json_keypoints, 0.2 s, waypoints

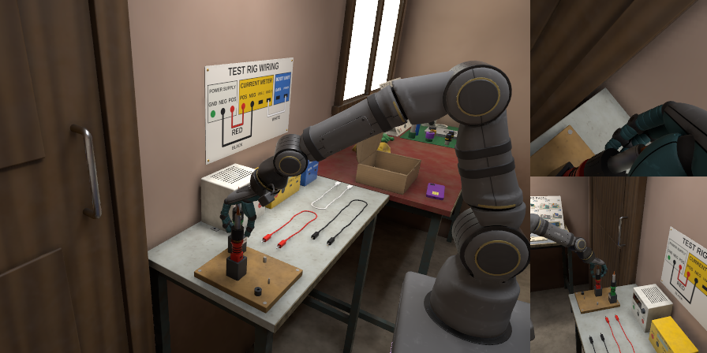R 527 37 137, -1 -1 -100, 100 -8 -1, 29, tips 13 18 105, 20 60 105, 5 60 105. Base. Camera 206 676 559, 36 -85 -38, -91 -40 5
{"arm": {"points": [528.6, 37.7, 256.6, 502.9, 38.8, 136.8, 551.9, 34.9, 136.4], "thumb": [12.5, 18.3, 104.6], "index": [20.3, 60.0, 105.2], "middle": [5.3, 59.9, 105.0]}, "base": [0.0, 0.0, 0.000]}

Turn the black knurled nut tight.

{"arm": {"points": [529.1, 36.6, 257.6, 508.3, 22.9, 137.7, 549.6, 49.4, 137.5], "thumb": [12.4, 18.5, 104.6], "index": [20.3, 59.6, 105.1], "middle": [5.3, 59.6, 105.0]}, "base": [0.0, 0.4, 0.000]}
